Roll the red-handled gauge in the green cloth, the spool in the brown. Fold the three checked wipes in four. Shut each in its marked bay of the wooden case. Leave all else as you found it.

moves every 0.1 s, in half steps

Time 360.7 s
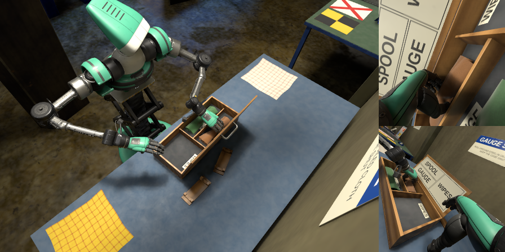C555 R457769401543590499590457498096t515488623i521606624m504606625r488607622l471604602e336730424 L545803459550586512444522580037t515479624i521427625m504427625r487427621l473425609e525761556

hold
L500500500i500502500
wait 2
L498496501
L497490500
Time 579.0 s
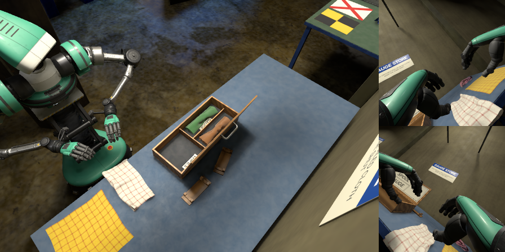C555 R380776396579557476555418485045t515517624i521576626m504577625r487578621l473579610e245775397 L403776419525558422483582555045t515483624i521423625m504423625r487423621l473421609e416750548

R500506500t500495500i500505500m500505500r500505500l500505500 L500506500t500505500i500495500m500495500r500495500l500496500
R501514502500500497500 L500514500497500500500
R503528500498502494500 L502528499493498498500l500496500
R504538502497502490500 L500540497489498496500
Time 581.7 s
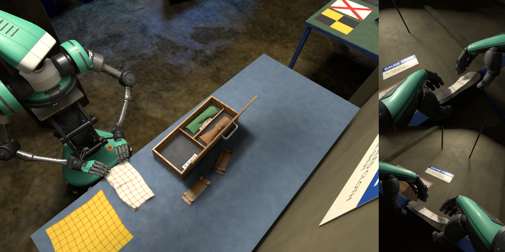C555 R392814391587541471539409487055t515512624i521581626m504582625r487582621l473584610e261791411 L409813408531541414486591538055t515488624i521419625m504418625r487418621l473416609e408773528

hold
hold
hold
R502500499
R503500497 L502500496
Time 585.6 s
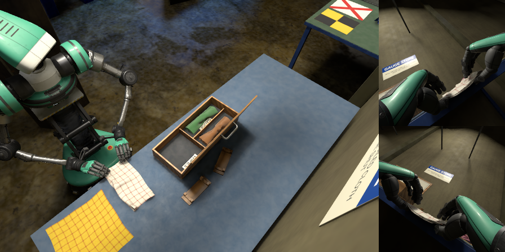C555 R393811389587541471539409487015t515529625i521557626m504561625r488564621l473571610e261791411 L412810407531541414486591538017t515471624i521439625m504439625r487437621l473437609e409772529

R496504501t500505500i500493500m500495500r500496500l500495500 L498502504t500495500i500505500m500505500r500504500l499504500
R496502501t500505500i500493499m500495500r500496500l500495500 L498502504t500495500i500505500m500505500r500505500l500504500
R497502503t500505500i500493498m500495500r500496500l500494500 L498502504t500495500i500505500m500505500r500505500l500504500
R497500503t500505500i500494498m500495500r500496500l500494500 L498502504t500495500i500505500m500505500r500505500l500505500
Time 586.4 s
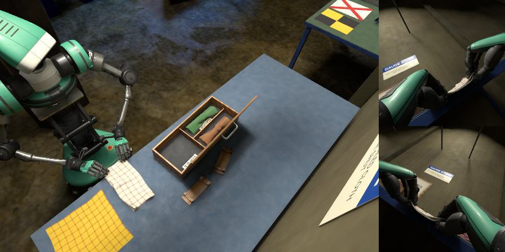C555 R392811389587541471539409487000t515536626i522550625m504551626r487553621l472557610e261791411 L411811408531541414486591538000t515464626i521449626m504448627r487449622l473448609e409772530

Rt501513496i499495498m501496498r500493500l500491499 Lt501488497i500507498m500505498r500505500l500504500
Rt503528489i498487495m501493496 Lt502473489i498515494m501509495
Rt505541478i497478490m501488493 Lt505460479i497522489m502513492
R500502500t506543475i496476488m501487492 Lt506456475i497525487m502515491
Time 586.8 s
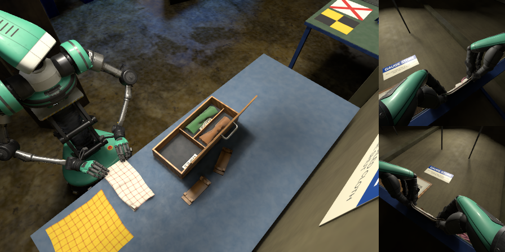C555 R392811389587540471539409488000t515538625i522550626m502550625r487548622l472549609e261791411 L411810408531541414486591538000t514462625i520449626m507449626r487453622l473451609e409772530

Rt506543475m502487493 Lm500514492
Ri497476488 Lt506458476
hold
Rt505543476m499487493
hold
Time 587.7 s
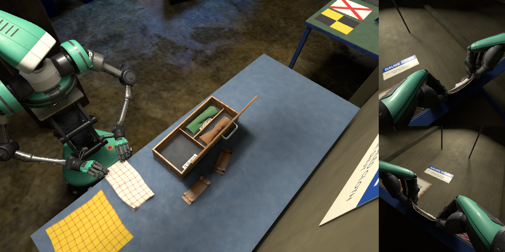C555 R392811389587540471539409488000t516539625i521551626m505550626r487548622l472549609e261790409 L411810408531541414486591538000t515461625i522449626m505449626r487453622l473451609e409772530

R502496499 L500498500
R502490499 L500492500
R502478499501500502500 L500478500503500500500
R503466497501500504500 L500464500504500502500
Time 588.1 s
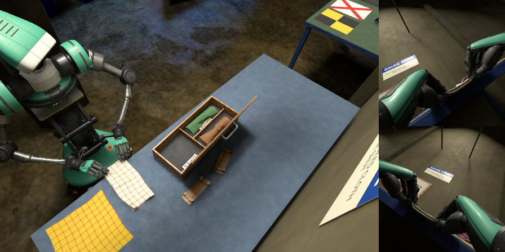C555 R392808389586541471539409487000t516539625i521551626m505550626r487547621l472549609e260789407 L411808408531542415486591540000t515461625i522449626m505450626r487453622l473451609e409771531

R503448495502500506500 L502448499504500502500e517472515
R504436492503500507500 L503436497507500502500
R508430488505500509500e498514523 L507428492510500502500
R511430486503500510500e506510513 L510430490510500502500
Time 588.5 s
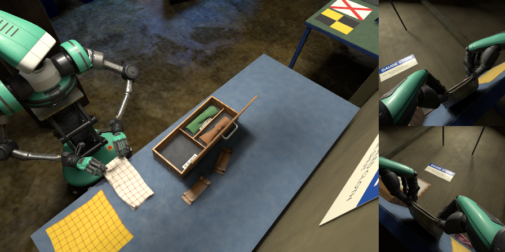C555 R393796387584547473545412485000t516540625i521551626m505550626r487547621l472549609e259790410 L412795407530547417484588544000t515460625i522449626m505450626r487453622l473451609e413766534

R514426486502500509500e509480467 L514430486508500504500
R519420485502500509500e512442416 L519422482509500505500
R519420482503500510500e515420398 L519418479511500504500
R516418482504500512500 L519414479513500503500
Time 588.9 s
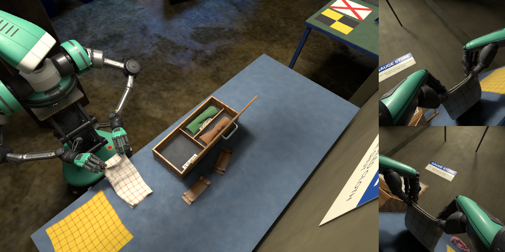C555 R397780384581553473550415484000t516540625i521551626m505550626r487547621l472549609e261781397 L416780403529554421482584550000t515460625i522449626m505450626r487453622l473451609e416758534

R513416484506500513500 L516414482513500503500
R510414490504500515500 L511412488511500504500e522440492
R507414492503500513500 L508412491512500506500
R506414495504500512500 L507412492512500506500
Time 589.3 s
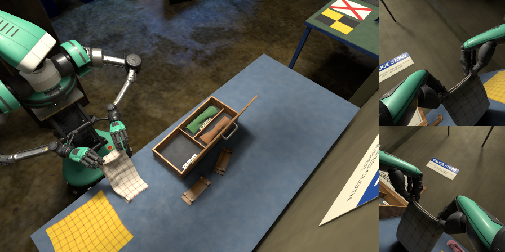C555 R399763381575561474558421481000t516540625i521551626m505550626r487547621l472549609e265765384 L418762401527561426479579557000t515460625i522449626m505450626r487453622l473451609e421747533

R506412495506498513500 L505412493512500506500
R505412496506498513500e518420468 L505412496511500504500
R502412499504500512500e517424473 L503412497511500504500
R498412501503500510500 L500412500511500504500
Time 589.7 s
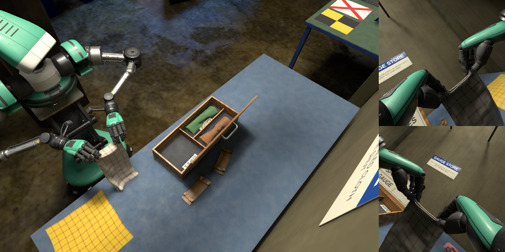C555 R400746380570568477564426479000t516540625i521551626m505550626r487547621l472549609e269749377 L419745400525567431477574563000t515460625i522449626m505450626r487453622l473451609e423734531

R497414505502500509500 L497414503510500502500e503436500
R493414508503500507500 L493412508508500504500e498434501
R489416512503500507500 L489416512507500502500
R487420513502500506500 L486420514507500502500
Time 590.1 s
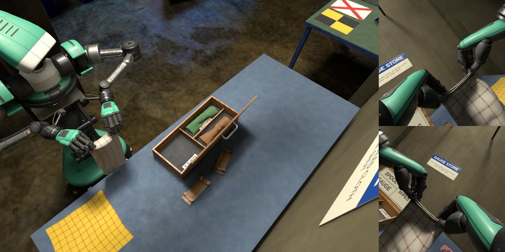C555 R398728382566572478568430477000t516540625i521551626m505550626r487547621l472549609e272738375 L417728402524572434476570567000t515460625i522449626m505450626r487453622l473451609e423722531

R486430514502500506500 L486430514507500502500
R487442513501500504500 L489442512
R490456510501500504500 L490456510504500502500
R493472508 L493470508
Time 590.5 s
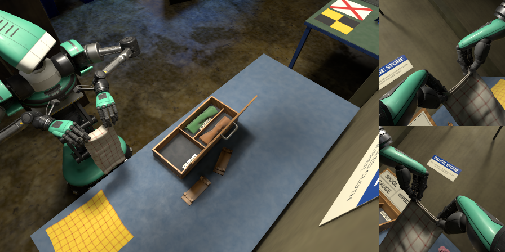C555 R396718385564574479570433477000t516540625i521552626m505550626r487547621l472549609e274732374 L415717404523574437475567570000t515460625i522449626m505450626r487453622l473451609e422715531

R495482504 L497482505
R497492503 L498492501
hold
hold
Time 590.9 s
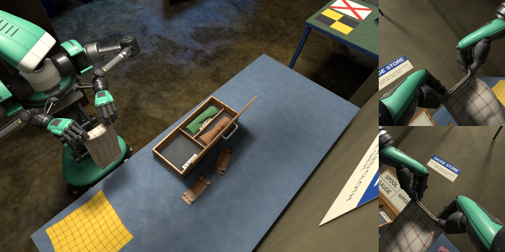C555 R396716385564574479570433477000t516540625i521552626m505550626r487547621l472549609e274731374 L414715404523574437475567570000t515460625i522449626m505450626r487453622l473451609e422714531

hold
hold
hold
hold
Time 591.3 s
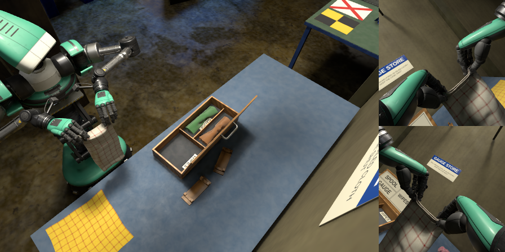C555 R396716385564574479570433477000t516540625i521552626m505550626r487547621l472549609e274731374 L414716404523574437475567570000t515460625i522449626m505450626r487453622l473451609e422714531

hold
hold
hold
hold
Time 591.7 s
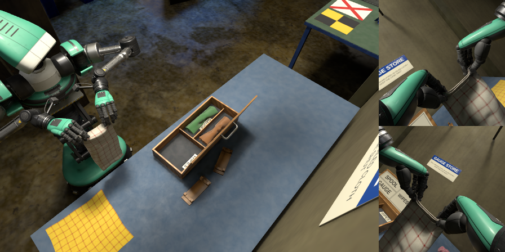C555 R396716385564574479570433477000t516540625i521552626m505550626r487547621l472549609e274731374 L414716404523574437475567570000t515460625i522449626m505450626r487453622l473451609e422714531

hold
hold
B501505501
B503516503
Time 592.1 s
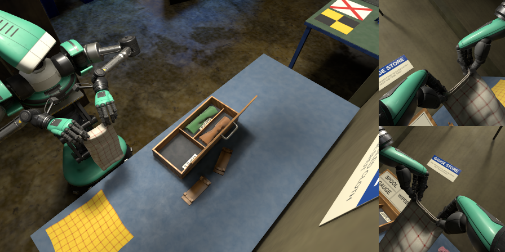C555 R396716385564574479570433477000t516540625i521552626m505550626r487547621l472549609e275731374 L415715405523574437475567570000t515460625i522449626m505450626r487453622l473451609e422714532

B506530505
B508542507
B510551509
B511559510
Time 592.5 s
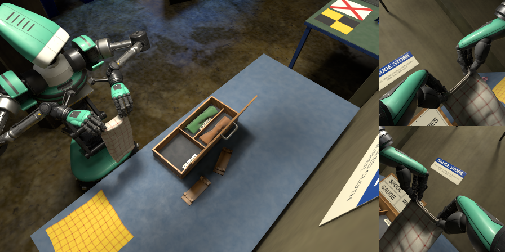C555 R414716398564574481571433478000t516540625i521552626m505550626r487547621l472549609e290731383 L433716418525574438473567569000t515460625i522449626m505450626r487453622l473451609e434714543

B512564511
B512566511
B513565512
B512562511
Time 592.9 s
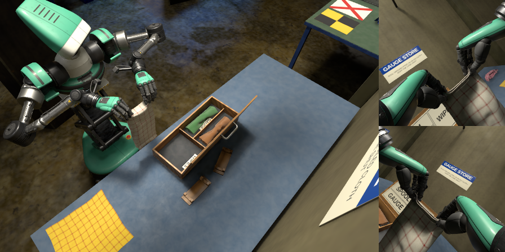C555 R440716418565574482571433481000t516540625i521552626m505550626r487547621l472549609e316731398 L458715438527574438471567568000t515460625i522449626m505450626r487453622l473451609e455714563

B511555510
B509547508
B507536506
B504523504
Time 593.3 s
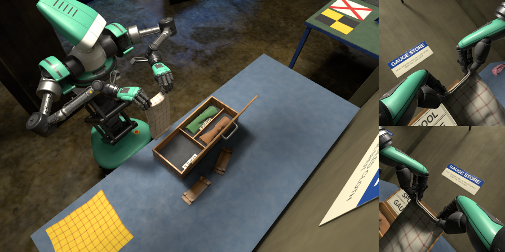C555 R457716431565574484572433482000t516540625i521552626m505550626r487547621l472549609e335731410 L474716452527574439469567567000t515460625i522449626m505450626r487453622l473451609e470714578

B502510502
hold
hold
hold
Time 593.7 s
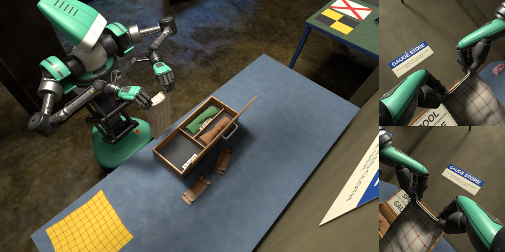C555 R457716431565574484572433482000t516540625i521552626m505550626r487547621l472549609e337731411 L474715452528574439469567568000t515460625i522449626m505450626r487453622l473451609e472714580

hold
hold
hold
L497498500
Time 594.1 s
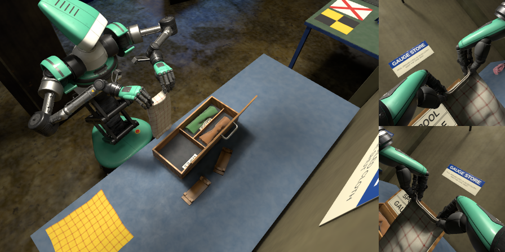C555 R458716432565574484572433482000t516540625i521552626m505550626r487547621l472549609e338731411 L475716453528574439469567567000t515460625i522449626m505450626r487453622l473451609e472714580

hold
hold
hold
hold
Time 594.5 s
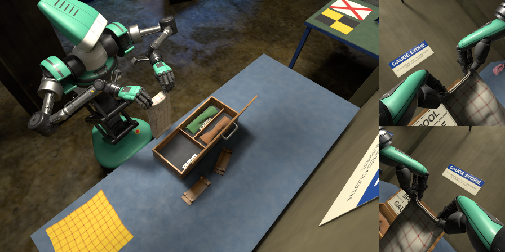C555 R457716432565574484572433482000t516540625i521552626m505550626r487547621l472549609e337731411 L475715453528574439469567567000t515460625i522449626m505450626r487453622l473451609e472714580

hold
hold
hold
hold
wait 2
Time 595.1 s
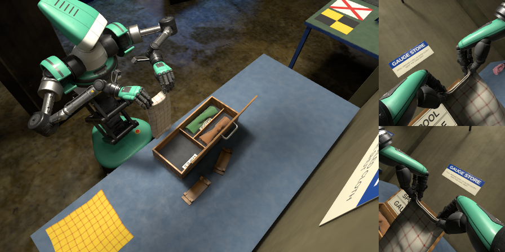C555 R457716432565574484572433482000t516540625i521552626m505550626r487547621l472549609e337731411 L475715453528574439469567567000t515460625i522449626m505450626r487453622l473451609e472714580

R503500497 L503500497
R508500494 L508500494
R516500487 L516500487
R521500481500502500500 L522500480500502500500
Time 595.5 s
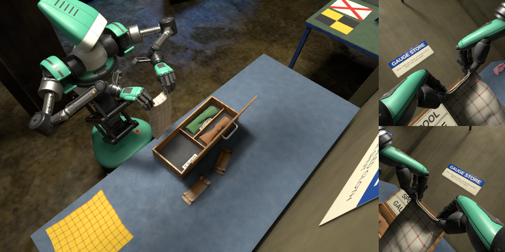C555 R460716430565574484572433482000t516540625i521552626m505550626r487547621l472549609e339731411 L477716451528574439469567568000t515460625i522449626m505450626r487453622l473451609e472714579

R527500476 L530500473
R531502472500502500500 L535502470500502500500
R531504472500502500500 L534504472500502500500
R527506476 L530508476500504500500
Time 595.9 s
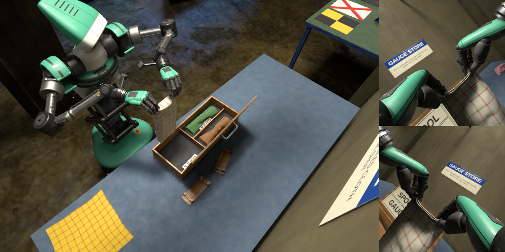C555 R466717424565574483572433481000t516540625i521552626m505550626r487547621l472549609e343731412 L484716445527575439471567568000t515460625i522449626m505450626r487453622l473451609e473715574

R522516482500502500500 L523516481
R517528486 L517528486
R511544491 L510542490e503518497
R507552492 L506552495e503520500
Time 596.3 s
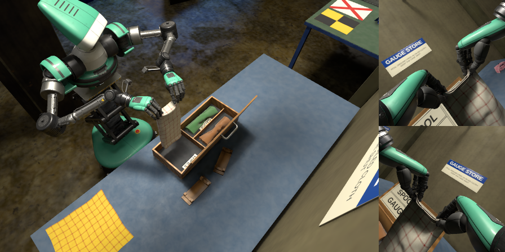C555 R469724422565574483572433481000t516540625i521552626m505550626r487547621l472549609e345734413 L487723442526574438471567569000t515460625i522449626m505450626r487453622l473451609e473717572

R499550498 L500550500e503520503
R495542504 L495544504
R491534508 L492534506
R491526508 L492524509
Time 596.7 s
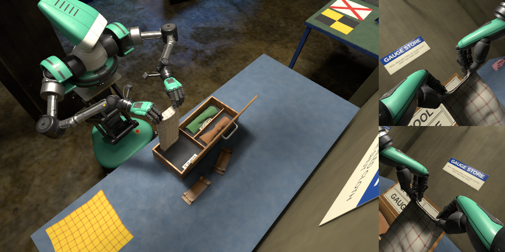C555 R468732422565574483572433481000t516540625i521552626m505550626r487547621l472549609e342739413 L486732443526574438471567568000t515460625i522449626m505450626r487453622l473451609e474721573

R492516506 L493516508
R495510504 L495510507
R497504503
hold
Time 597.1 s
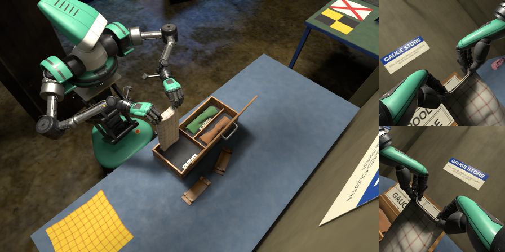C555 R467734423565574483572433481000t516540625i521552626m505550626r487547621l472549609e341740413 L485734444526574438471567568000t515460625i522449626m505450626r487453622l473451609e474723574

hold
hold
R503502497 L502502496
R508508494e503496500 L507508492
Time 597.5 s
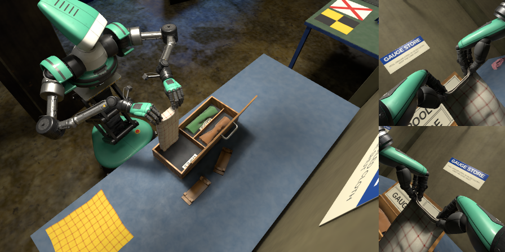C555 R468735423565574483572433481000t516540625i521552626m505550626r487547621l472549609e341740413 L485734443526574438471567568000t515460625i522449626m505450626r487453622l473451609e474723574

R514516486 L516516487
R522522480 L523524481
R528530475 L527532476
R531536472 L530536473
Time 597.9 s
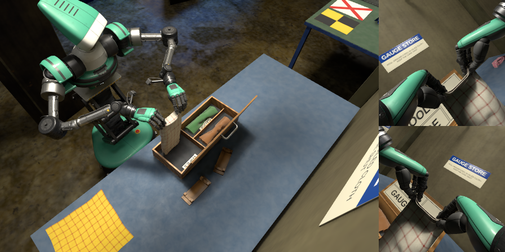C555 R473740419565574483572433481000t516540625i521552626m505550626r487547621l472549609e343741413 L490740439526574438471567569000t515460625i522449626m505450626r487453622l473451609e474725570

R531538472 L531536472
R531538472 L531536472
R530538473 L531536472
R530538473 L531538472
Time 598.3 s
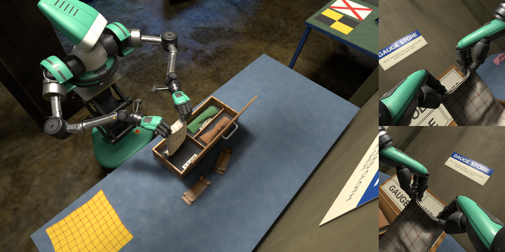C555 R479748413564575483572433481000t516540625i521552626m505550626r487547621l472549609e348744415 L497747433526574438471567569000t515460625i522449626m505450626r487453622l473451609e474729565

R531538475 L530540473
R531538472 L531540475e496516473
R530540473 L531538475e496514470
R530540473 L530538473e494518467
